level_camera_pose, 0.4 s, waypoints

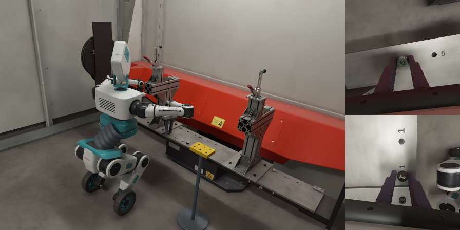R 40 1011 1917, 0 100 0, -79 0 -61, 30. L -261 1011 2411, 0 100 0, 72 0 -69, 30. Base. Camera 1043, 3 41 91, 100 -7 0
R510753729500600500421500439030 L435753853500600500572500431030 B500500500

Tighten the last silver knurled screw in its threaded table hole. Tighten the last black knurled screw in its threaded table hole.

R510750729500600500486500401030 L435750853500600500600500501030
